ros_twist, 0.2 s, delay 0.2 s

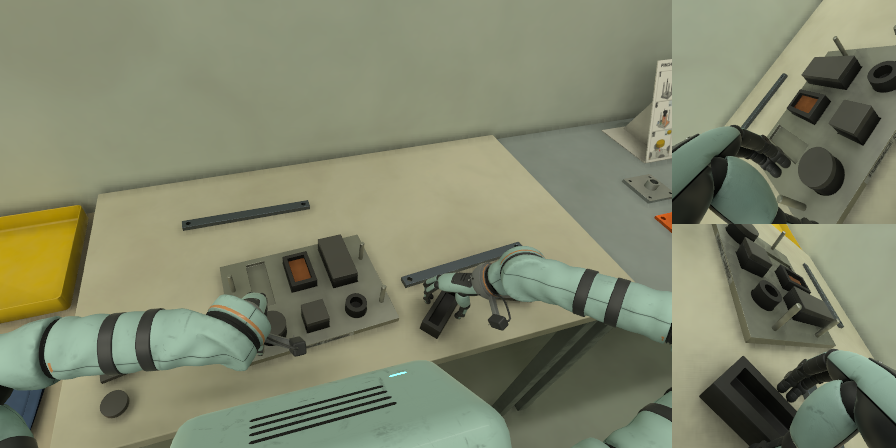R 459 -331 891, 0 0 -100, 78 62 0, 51, tips 13 7 105, 18 71 105, 3 72 105. L 450 34 977, 0 0 -100, -99 16 0, 53, tips 13 -6 105, 18 -72 105, 4 -72 105. Base. Camera 105 17 1583, 66 -21 -72, -27 -96 3

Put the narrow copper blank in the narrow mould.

right_twist: {linear: {x: -0.002, y: 0.000, z: -0.003}, angular: {x: 0.00, y: 0.00, z: 0.00}}
right_gripper: {position: 0.052}
right_thumb: {thumb_x: 0.000, thumb_y: 0.000, thumb_z: 0.000}
right_index: {index_x: 0.000, index_y: 0.000, index_z: 0.000}
right_middle: {middle_x: 0.000, middle_y: 0.000, middle_z: 0.000}
left_twist: {linear: {x: 0.000, y: 0.000, z: 0.000}, angular: {x: 0.00, y: 0.00, z: 0.00}}
left_gripper: {position: 0.054}
left_thumb: {thumb_x: 0.000, thumb_y: 0.000, thumb_z: 0.000}
left_index: {index_x: 0.000, index_y: 0.000, index_z: 0.000}
left_middle: {middle_x: 0.000, middle_y: 0.000, middle_z: 0.000}
cmd_vel: {linear: {x: 0.000, y: 0.000}, angular: {z: 0.00}}
